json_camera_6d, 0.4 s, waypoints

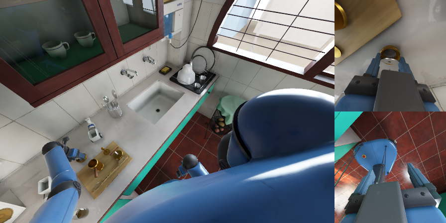R 116 386 774, 0 60 80, 88 -39 29, 94. L -611 314 822, -1 53 85, -99 12 -8, 52. Base. Camera 1703, 0 -60 -80
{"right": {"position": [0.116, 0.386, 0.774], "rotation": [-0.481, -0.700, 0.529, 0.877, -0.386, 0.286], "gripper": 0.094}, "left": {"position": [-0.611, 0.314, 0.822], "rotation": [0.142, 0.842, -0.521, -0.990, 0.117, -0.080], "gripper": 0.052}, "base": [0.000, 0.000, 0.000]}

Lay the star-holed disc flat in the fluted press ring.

{"right": {"position": [0.116, 0.386, 0.774], "rotation": [-0.481, -0.700, 0.529, 0.877, -0.386, 0.286], "gripper": 0.094}, "left": {"position": [-0.611, 0.319, 0.831], "rotation": [0.142, 0.843, -0.519, -0.990, 0.117, -0.081], "gripper": 0.046}, "base": [0.000, 0.000, 0.000]}
